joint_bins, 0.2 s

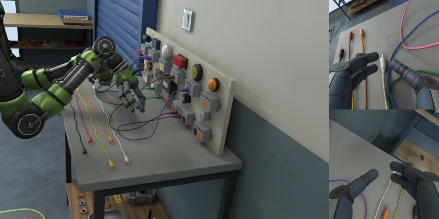R joints -22 11 120 -33 -97 131, 536 -222 146, 14 -80 -58, -81 -43 40, 19, tips 0 -19 146, 12 18 147, -12 18 146. L joints -11 1 113 -36 -84 142, 500 320 48, -5 82 -57, 89 -22 -40, 19, tips 0 19 145, 12 -17 146, -12 -18 146. Torso joints 547. Base. Camera 229 -1190 580, 35 85 -39, 93 -34 9

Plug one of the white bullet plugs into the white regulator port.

140 116 119 120 138 152 39 128 128 128 128 128 128 128 128 128 128 128 128 128 128 128 39 128 128 128 128 128 128 128 128 128 128 128 128 128
